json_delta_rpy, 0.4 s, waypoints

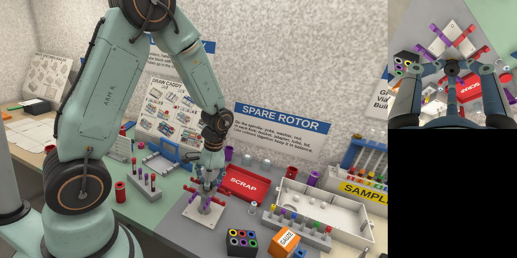R 323 -181 979, 1 0 -100, 96 28 0, 26, tips 0 -22 146, 18 11 145, -18 9 146. Base. Camera -235 -369 1474, 81 38 -44, 46 -89 8

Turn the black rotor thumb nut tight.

{"arm": {"position": {"x": -0.5, "y": 1.8, "z": 0.8}, "rotation": {"roll": 0.2, "pitch": 0.2, "yaw": -51.3}, "grip": 0.08, "thumb": {"thumb_x": 0.0, "thumb_y": 10.2, "thumb_z": -4.7}, "index": {"index_x": -8.1, "index_y": -8.8, "index_z": -5.0}, "middle": {"middle_x": 10.8, "middle_y": -4.6, "middle_z": -5.0}}, "base": {"forward": 0.0, "left": 0.1, "turn_left": 0.0}}
